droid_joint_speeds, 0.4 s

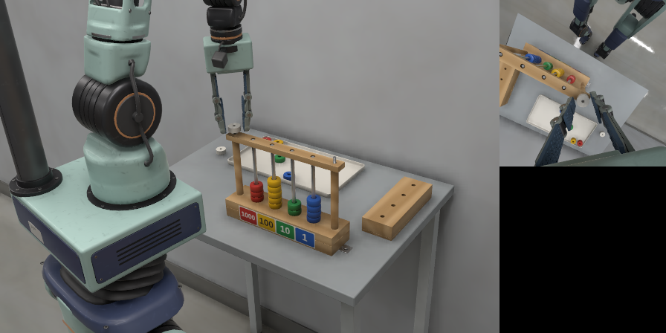R joints -1 12 22 129 -7 40 153, 356 126 227, 0 0 -100, -82 57 0, 37. Torso joints 414. Base. Camera -379 -819 781, 55 68 -49, 75 -66 -7

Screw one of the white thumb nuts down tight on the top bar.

[0.23, 0.03, 0.26, 0.00, -0.10, 0.00, -1.78, 0.73, 0.000, 0.000, 0.000, 0.000]
